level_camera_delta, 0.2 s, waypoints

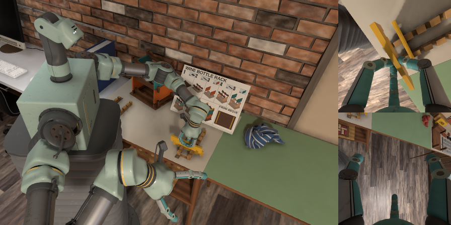R 69 623 404, 60 75 29, 60 -18 -78, 142, tips 0 -82 147, 71 41 147, -71 41 147. L 147 924 861, -13 99 8, 48 0 88, 6, tips 0 16 145, 5 -6 142, -5 -6 142. Base. Camera 1020, 4 64 76, 100 -6 0

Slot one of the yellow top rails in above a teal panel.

R500500500500500500500 L488443542500519500494t500481490i485512488m514512488 B500500500
